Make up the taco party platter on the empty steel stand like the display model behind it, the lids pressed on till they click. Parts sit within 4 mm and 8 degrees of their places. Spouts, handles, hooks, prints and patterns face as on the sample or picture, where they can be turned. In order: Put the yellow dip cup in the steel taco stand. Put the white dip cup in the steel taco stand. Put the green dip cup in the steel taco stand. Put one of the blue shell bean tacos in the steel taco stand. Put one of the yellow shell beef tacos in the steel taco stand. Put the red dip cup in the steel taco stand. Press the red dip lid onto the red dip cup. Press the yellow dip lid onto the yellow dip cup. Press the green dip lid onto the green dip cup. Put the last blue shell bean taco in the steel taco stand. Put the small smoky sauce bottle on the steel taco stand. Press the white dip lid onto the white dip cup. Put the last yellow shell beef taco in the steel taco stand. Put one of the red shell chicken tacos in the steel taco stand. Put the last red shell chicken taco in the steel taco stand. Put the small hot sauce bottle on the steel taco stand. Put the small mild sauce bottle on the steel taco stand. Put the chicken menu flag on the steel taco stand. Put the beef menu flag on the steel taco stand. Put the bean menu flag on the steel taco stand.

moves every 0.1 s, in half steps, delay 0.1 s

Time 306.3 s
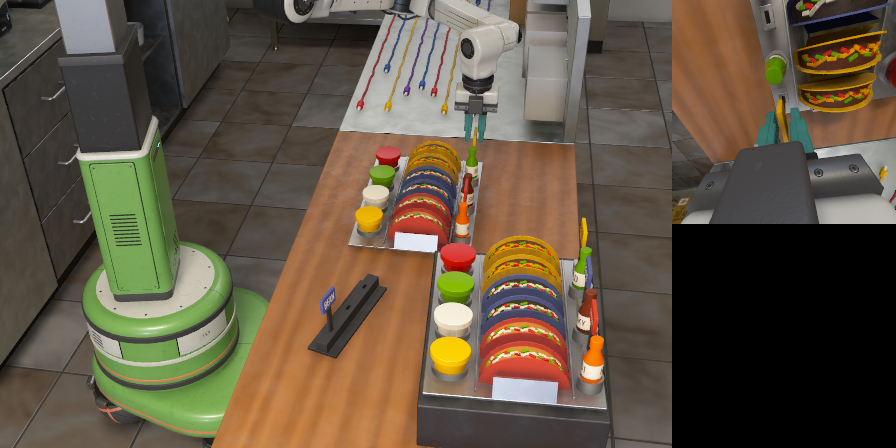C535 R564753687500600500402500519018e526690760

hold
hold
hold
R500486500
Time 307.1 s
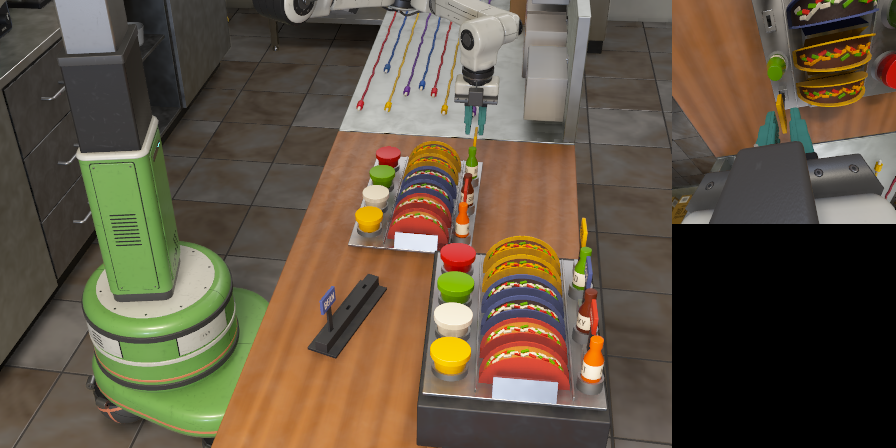C535 R564747687500600500402500519018e527688760

R462468438501504498500
R449476410500506500500e547490444
R441482395500506500500
R437486387500506500500
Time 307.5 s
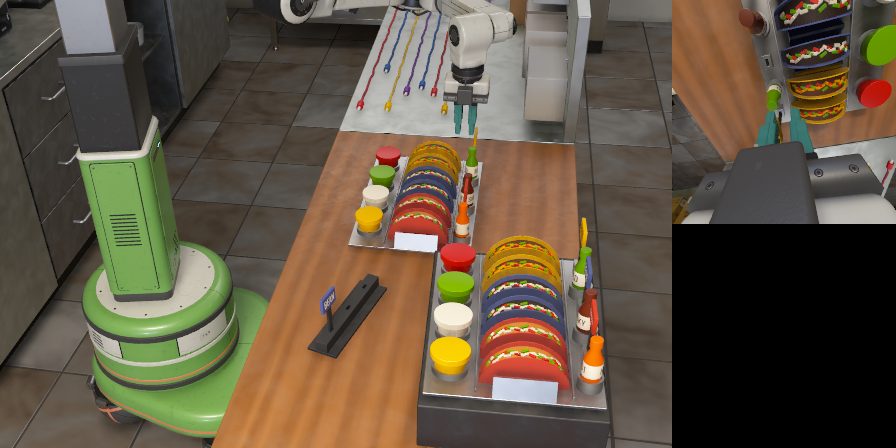C535 R554740668500600500403500522018e537685749

R434490386500506500500
R434492386500508500500e549504388
R434494386499508502500e543500382
R436494387499506502500e536500379
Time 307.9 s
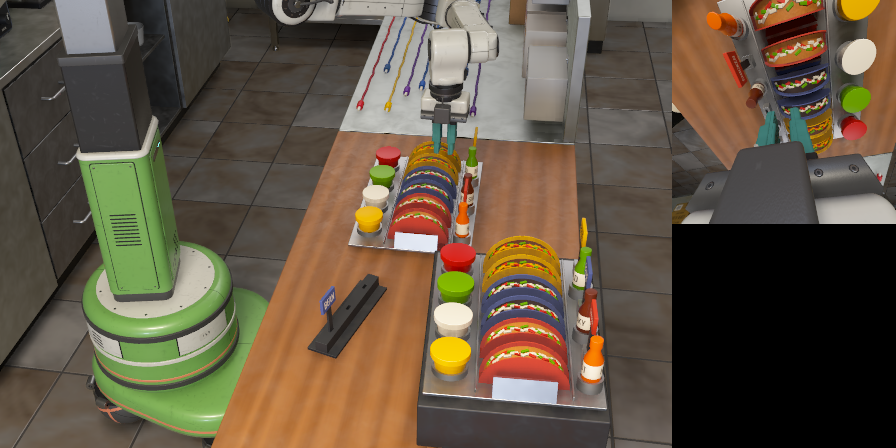C535 R541738647500600501404500527018e545686732

R436496387498506499500
R434496386498506499500
R434496386500506500500
R436498387499508502500e496496370
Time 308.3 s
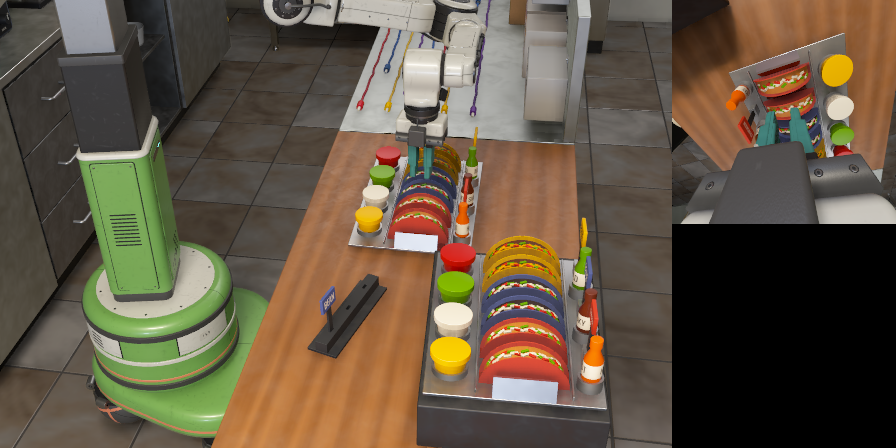C535 R527737622500600500405500531018e551686704

R435498389497508501500
R435498389498506499500
R434500386498506499500
R434500386500506500500e458492377
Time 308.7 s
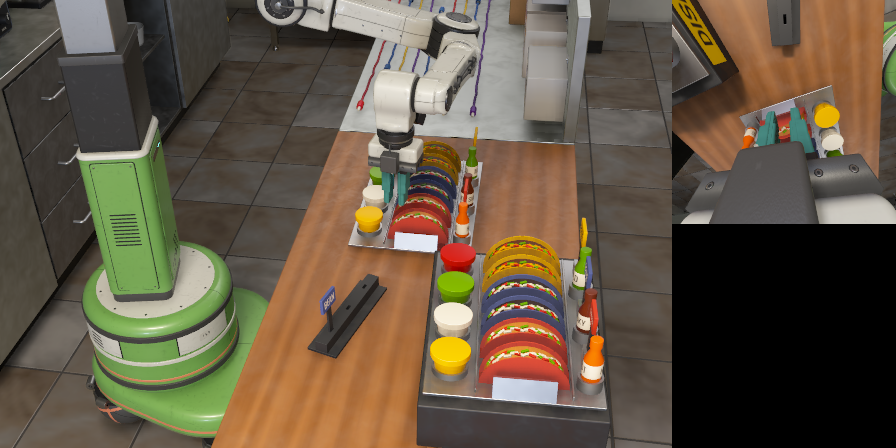C535 R513737598500600500407500536018e548686676

R436500387500506500500e450486381
R436502387498508499500e440490386
R436504387498508499500e433490394
R436506385498506499500e423488397
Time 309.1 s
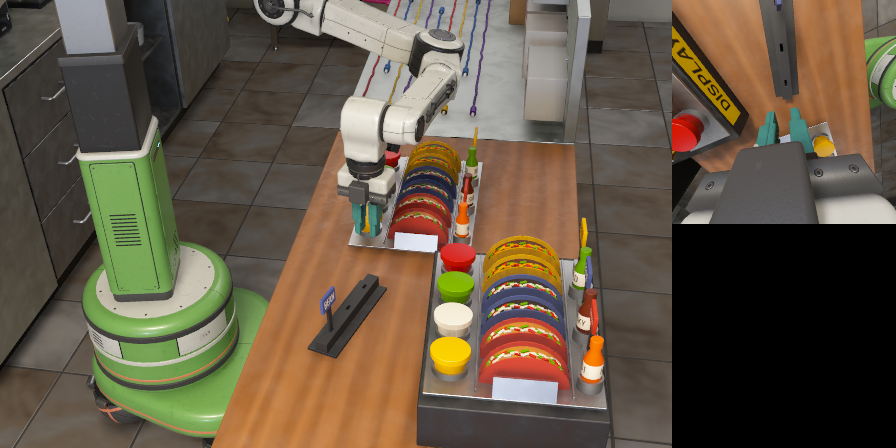C535 R499737574500600501409500541018e537684650

R437510387498506499500e415490403
R444514398497506501500e416494418
R454518414497506501500
R471520443
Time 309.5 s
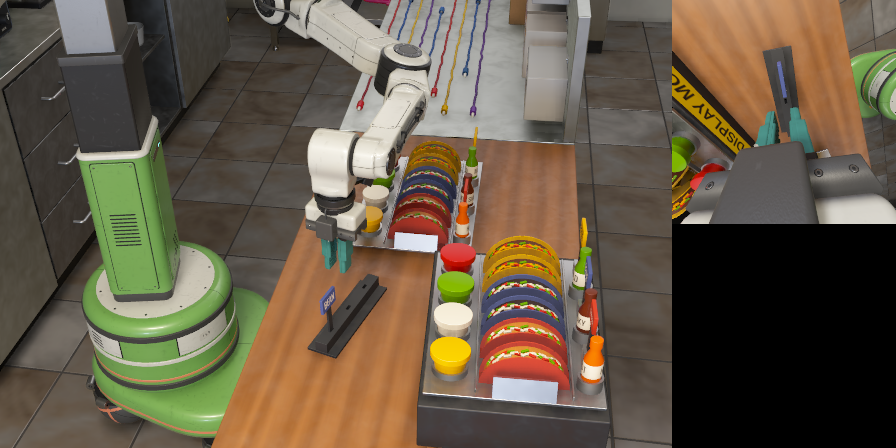C535 R486740551499600501411499545018e520682629

R485520469
R498512487
hold
hold
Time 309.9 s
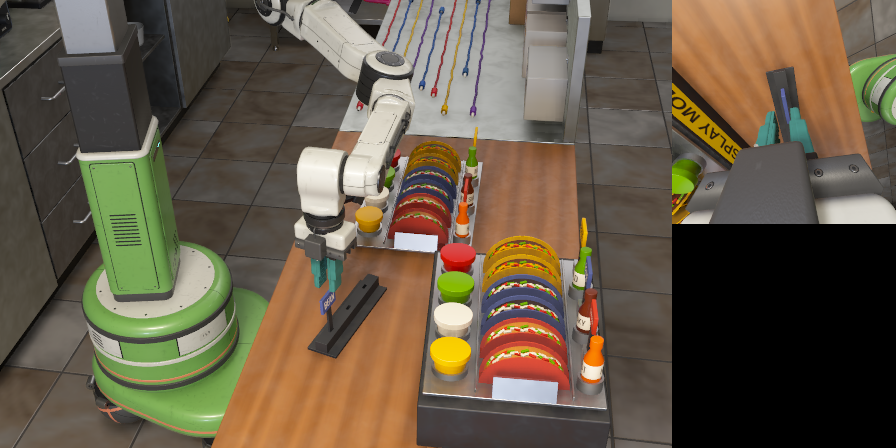C535 R483743545499600500411500546018e511683622

hold
hold
hold
R502500501
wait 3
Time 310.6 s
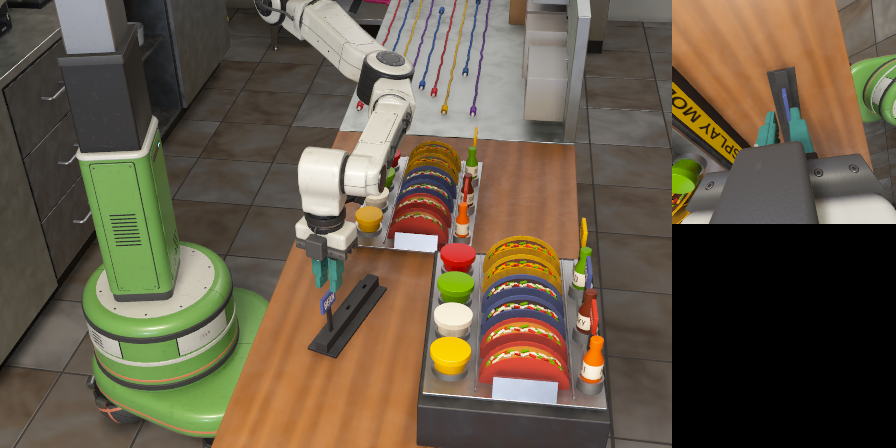C535 R483743545499600500411500546018e511683622

R499508502
R499520502
R500534500
R500542500
R500536500
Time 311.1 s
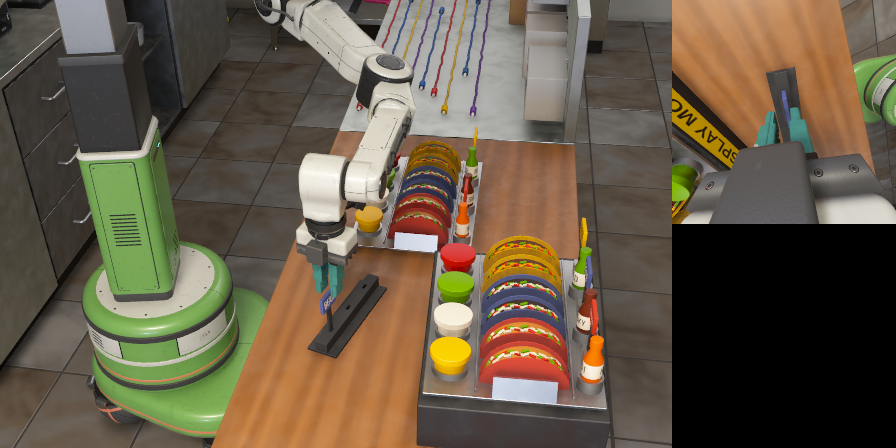C535 R483748545499600500411500546018e511685623

R500524500
R500512500
hold
hold
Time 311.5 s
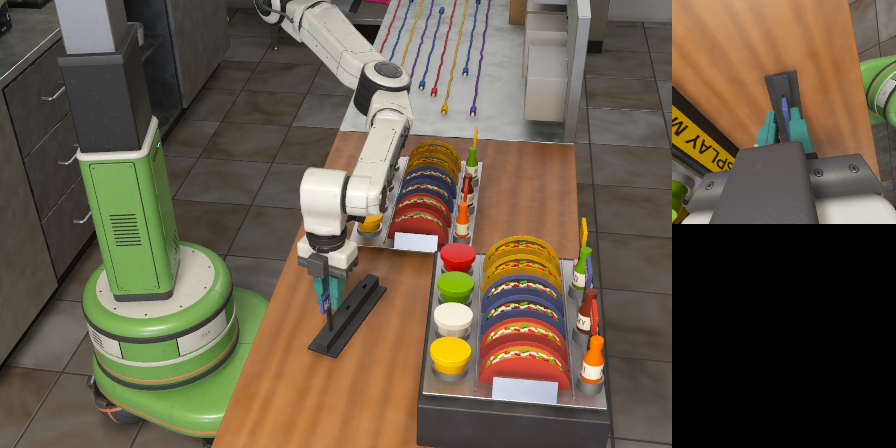C535 R483753545499600500411500546018e510688623

hold
R500498500501500498482
hold
R500500500500500500500
R500500500
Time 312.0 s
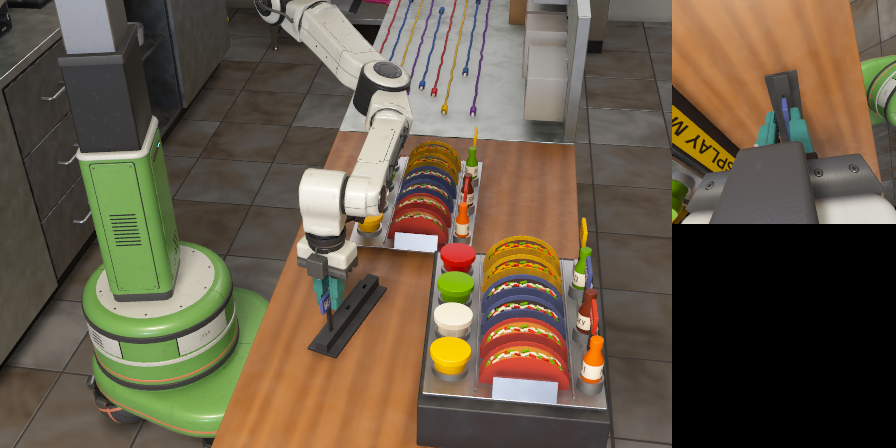C535 R483753545500600500411500546014e509688623

hold
hold
hold
hold
R500484500
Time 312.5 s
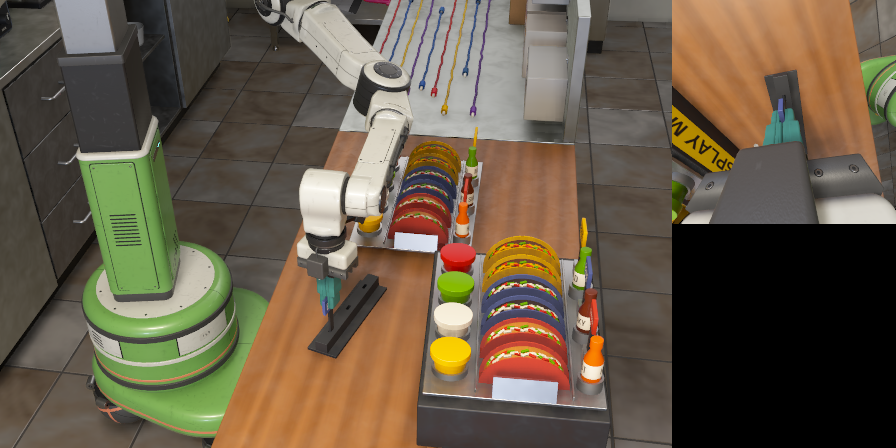C535 R483754545500600500411500546004e509688623

R499468502
R501452503
R503444510e518468504
R510448533500498500500e541470523
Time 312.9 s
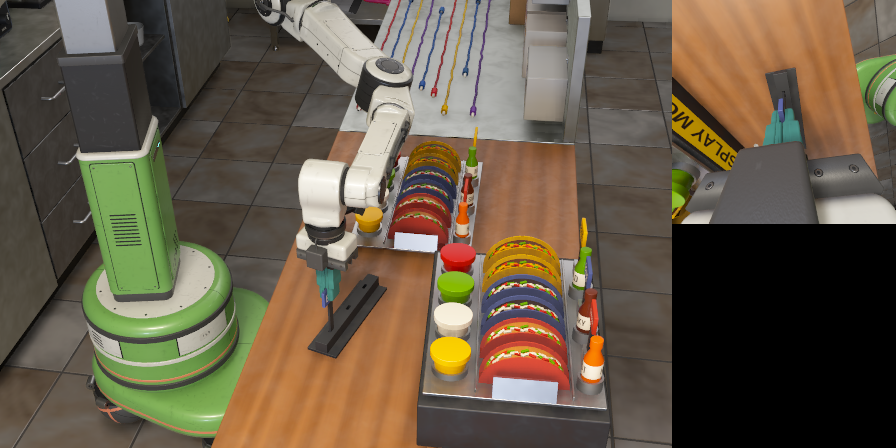C535 R483748545500600500411500546004e511685623

R520458560500496500500e560488542
R532464590502494501500e577500565
R540466609502494501500e586502583
R548470618502492501500e586502595
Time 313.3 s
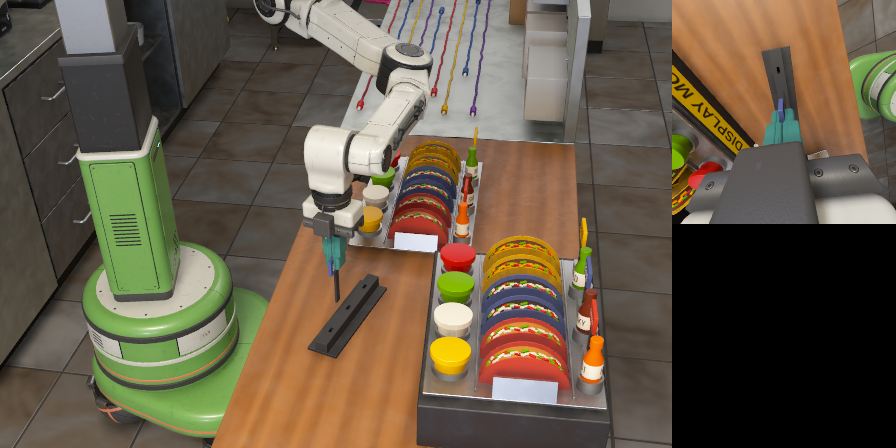C535 R487738557500600499410500543004e523682632

R552476620502492501500e579500601
R556478619502492501500e571502607
R559480618502492501500e563504613
R563480617502492501500e555498616
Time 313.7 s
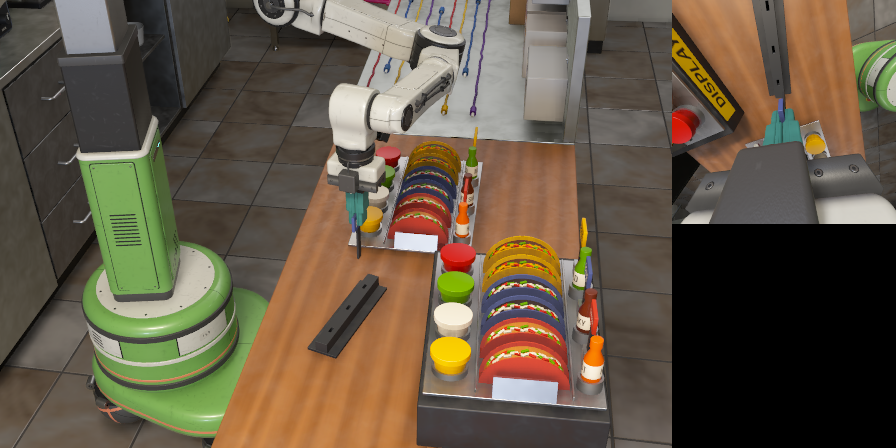C535 R500732585500600499407500537004e543682659

R566482614502494501500
R570482611502492501500
R572482610500492500500e531470631
R577486609500492500500e522460637
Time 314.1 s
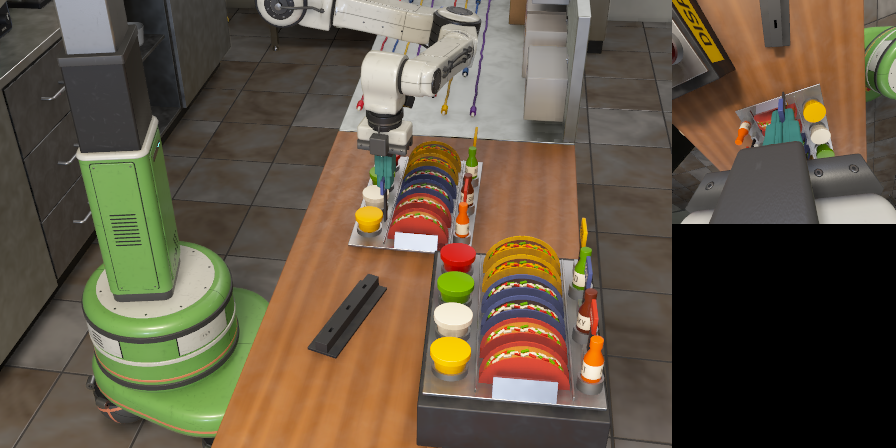C535 R514728609500600499405500532004e552680686

R582488607502492501500e510476637
R583494603502492501500e496496628
R584498601500492500500e486498626
R587506598500492500500
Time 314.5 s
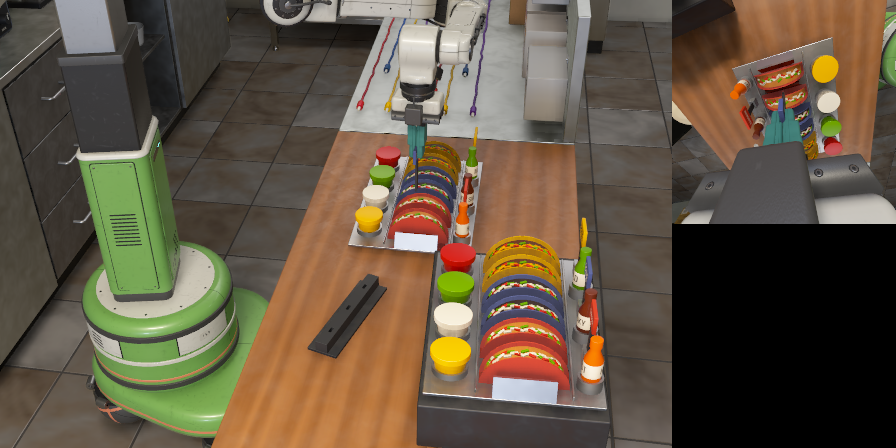C535 R531726632500600499404500527004e551677715

R591512593500492500500
R590528588503494499500
R584546580503494499500
R566562559501494498500e473526554
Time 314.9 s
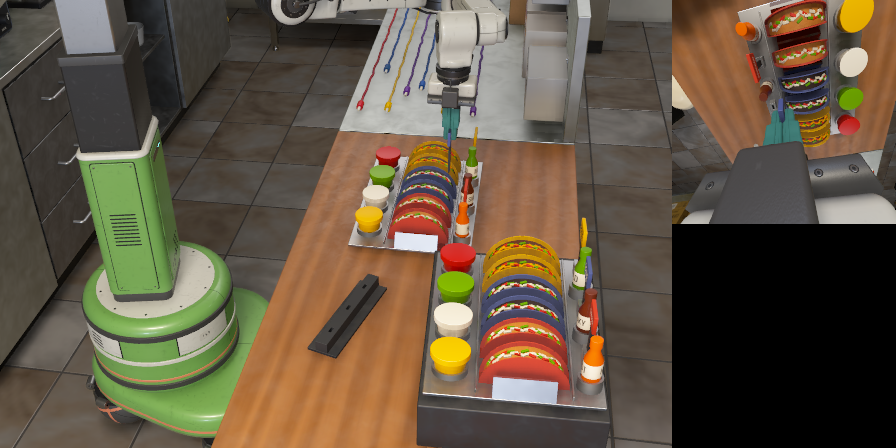C535 R548729649500600499402500522004e546679732

R546570539e479532531
R523558521e487528514
R508540507e493518508
R500520500
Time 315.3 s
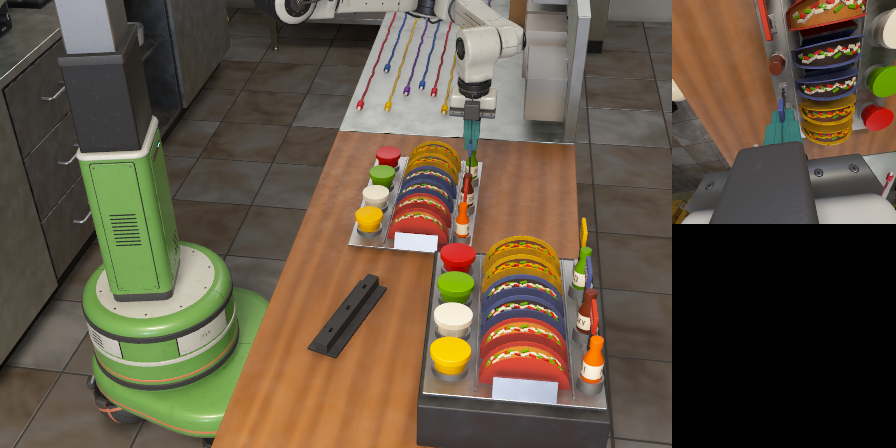C535 R559743659500600500402500519004e542685740

hold
hold
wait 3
R499498497
hold
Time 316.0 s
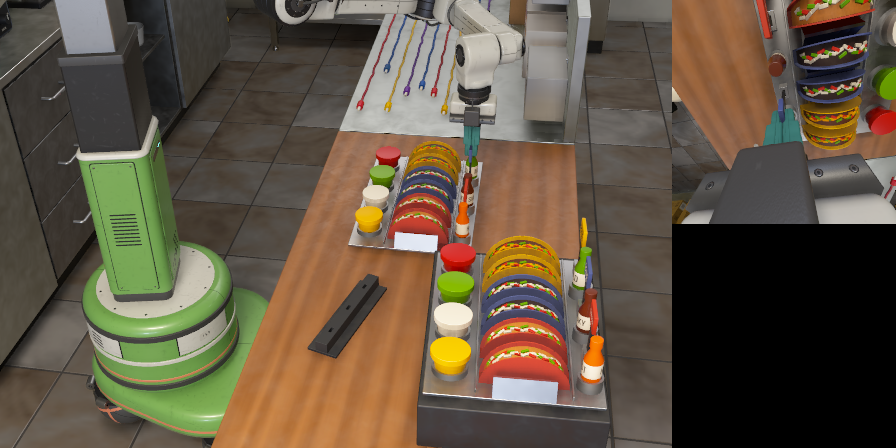C535 R559745659500600500402500519004e541686740

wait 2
R499502502
R499506502502500501500
R500510500
R500510500503500499500
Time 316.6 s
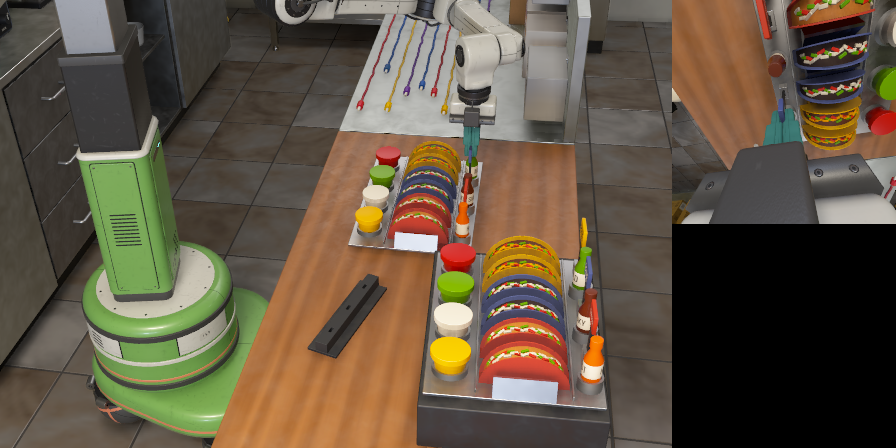C535 R559746659500600500402500519004e541687740

R500510500
R500510500
R500510500
R500510500
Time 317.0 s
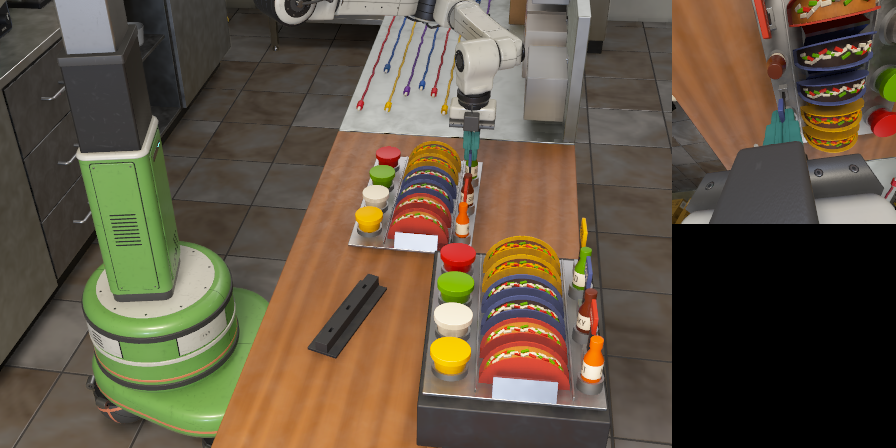C535 R559748659500600501402500519004e542688739

R500510500
R500510500
R500510500
R500510500
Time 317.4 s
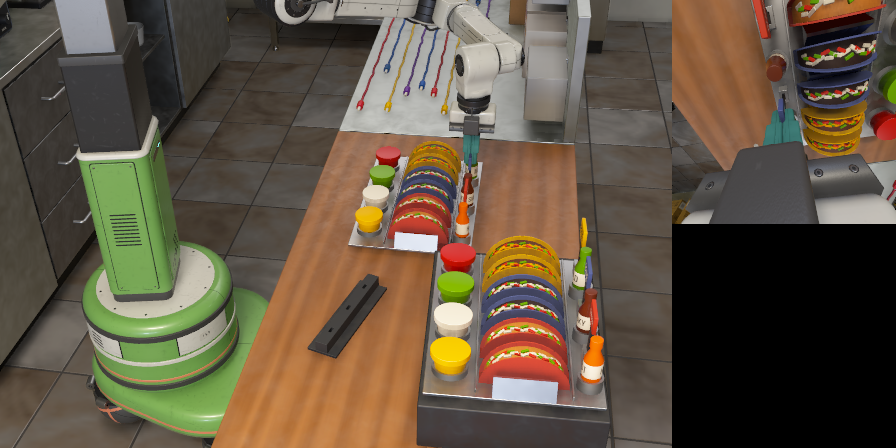C535 R559750659501600501402500519004e541689739

R500510500
R500510500
R500508500
hold
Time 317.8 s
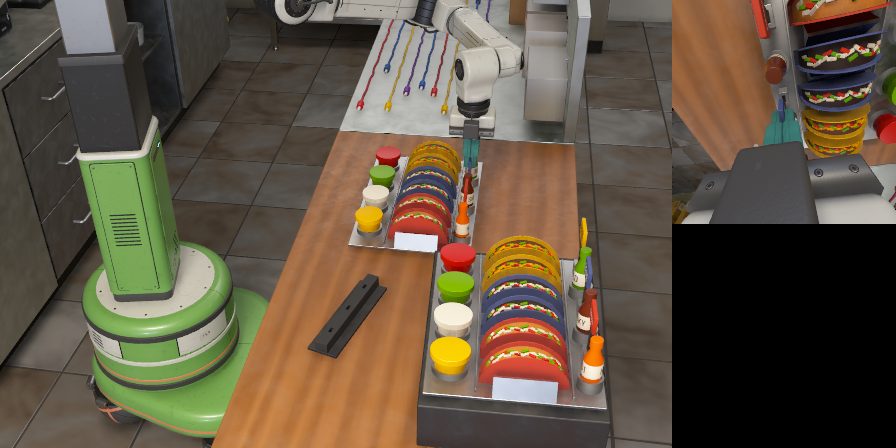C535 R559753659500600501402500519004e541690739

hold
R500500500
hold
hold
hold
R500500500500500500514
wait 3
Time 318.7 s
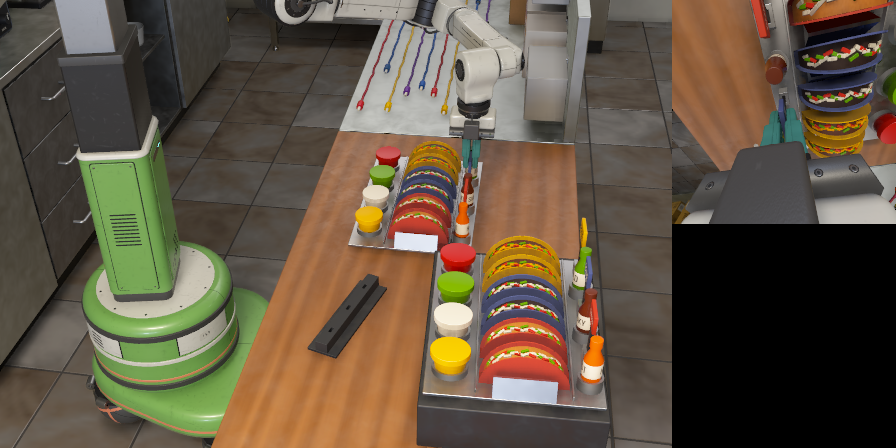C535 R559753659500600501402500519018e541690739

hold
hold
hold
hold
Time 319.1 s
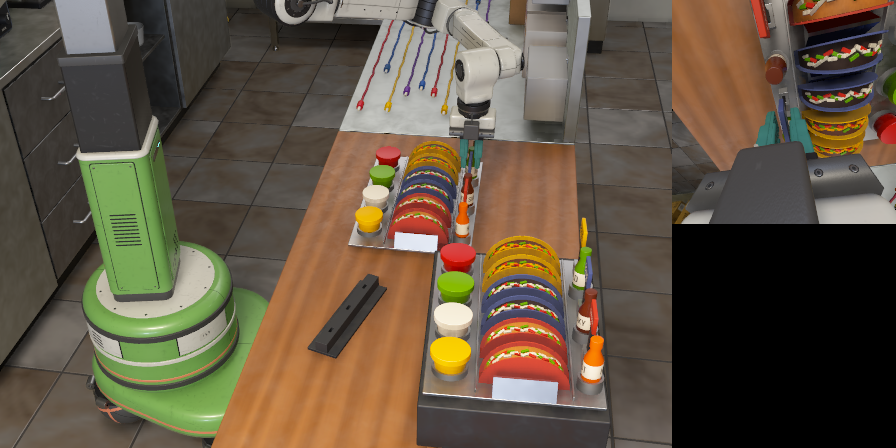C535 R559753659500600501402500519018e541690739

hold
R500488500500500500540
R498476499500500500540
R498466499500500500540
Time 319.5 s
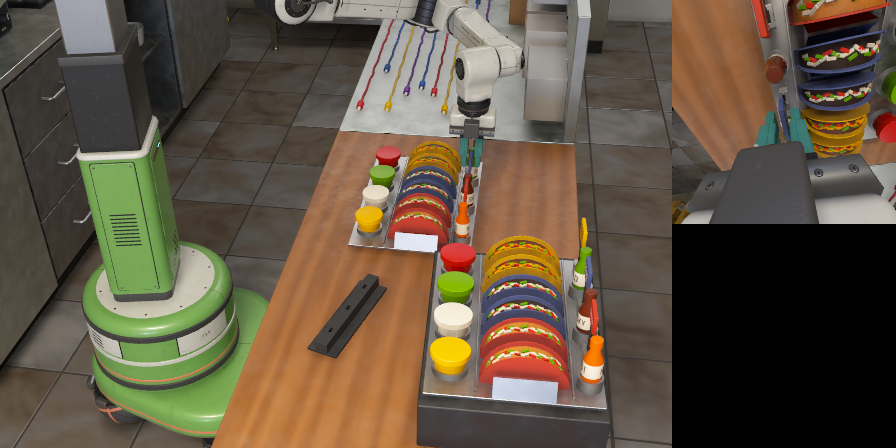C535 R559751659500600501402500519018e541690739

R497458501500500500540
R492448504498500499540
R485442506497500501540
R478434507499500502532e502462513
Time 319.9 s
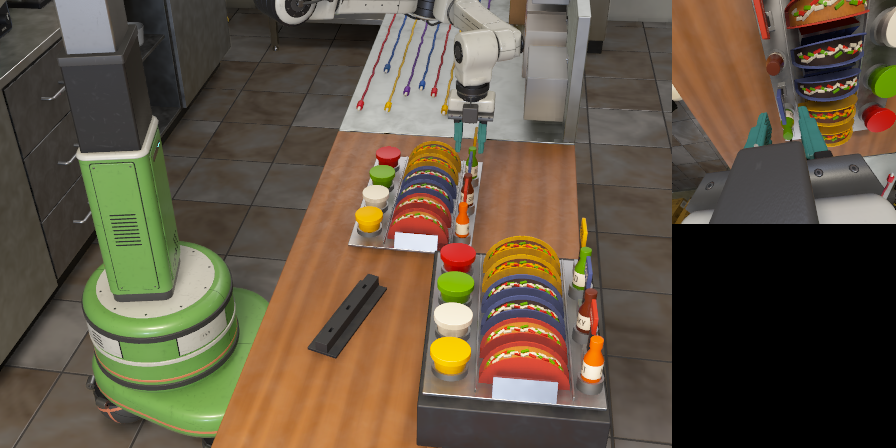C535 R557740660500600500402500519047e541685741

R478432509
R482446509
R488466504
R493484502
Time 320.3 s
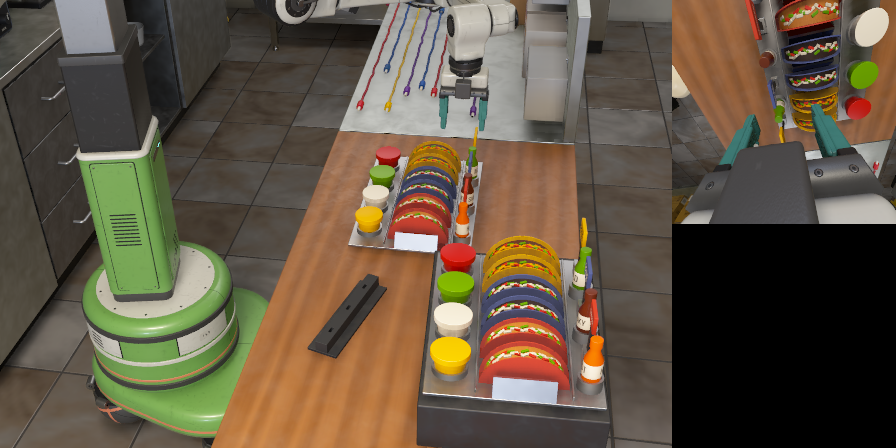C535 R553729661500600500402500519070e542678742

hold
hold
hold
hold
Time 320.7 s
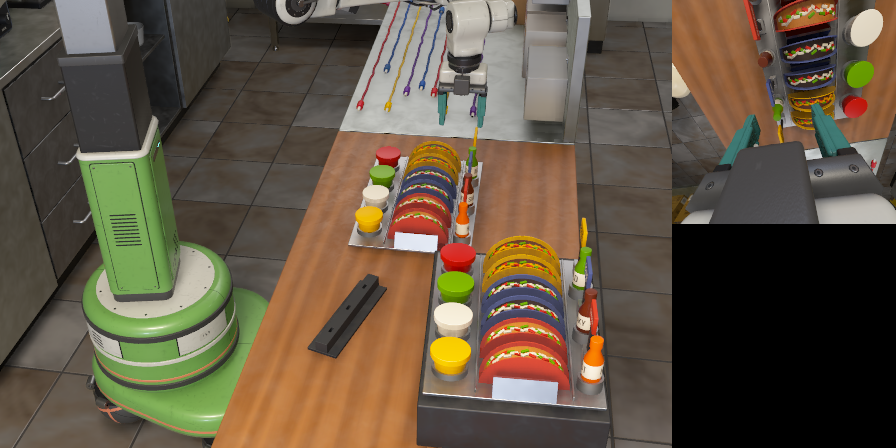C535 R553728661500600500402500519070e542678742

hold
hold
hold
hold
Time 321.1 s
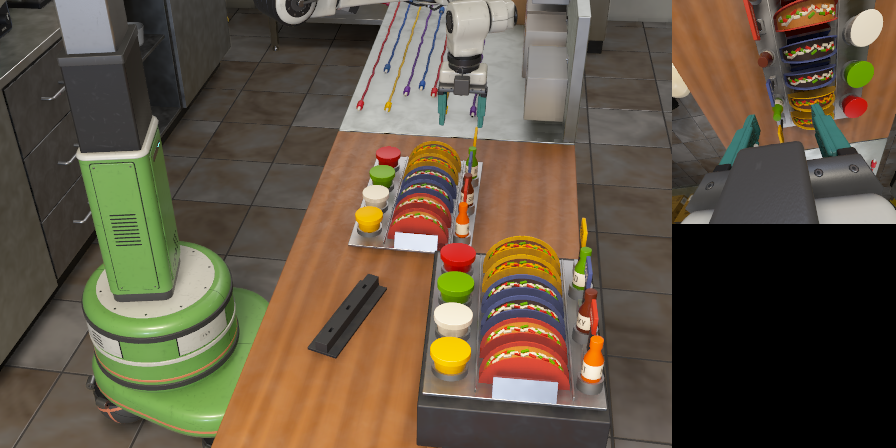C535 R553728661500600500402500519070e542678742

done
